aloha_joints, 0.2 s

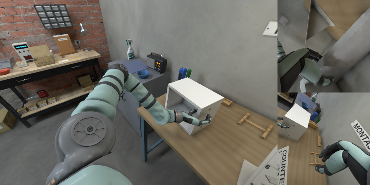R joints 98 47 -57 61 -108 93 140, 604 -127 390, 0 0 -100, 64 77 0, 18, tips 12 24 105, 20 55 106, 5 54 106. L joints 76 71 -110 113 93 55 -129, 530 194 160, 100 -4 0, 4 100 0, 39, tips 13 -14 104, 17 -65 105, 3 -66 105. Torso joints 319. Base. Head 54 35. Camera 75 72 583, 45 66 -60, 81 -59 -5
[1.320, 1.239, -1.921, 1.978, 1.616, 0.962, -2.259, 0.49, 0.013, -0.014, 0.104, 0.017, -0.065, 0.105, 0.003, -0.066, 0.105, 1.712, 0.824, -0.995, 1.057, -1.880, 1.616, 2.435, 0.23, 0.012, 0.024, 0.105, 0.020, 0.055, 0.106, 0.005, 0.054, 0.106, 0.319, 0.000, 0.000, 0.000, 0.942, 0.611]

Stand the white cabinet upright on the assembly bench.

[1.334, 1.227, -1.927, 1.953, 1.621, 0.954, -2.237, 0.49, 0.013, -0.013, 0.104, 0.017, -0.065, 0.105, 0.003, -0.066, 0.105, 1.713, 0.824, -0.995, 1.058, -1.880, 1.617, 2.435, 0.23, 0.012, 0.024, 0.105, 0.020, 0.055, 0.106, 0.005, 0.055, 0.106, 0.318, 0.000, 0.000, 0.000, 0.941, 0.611]
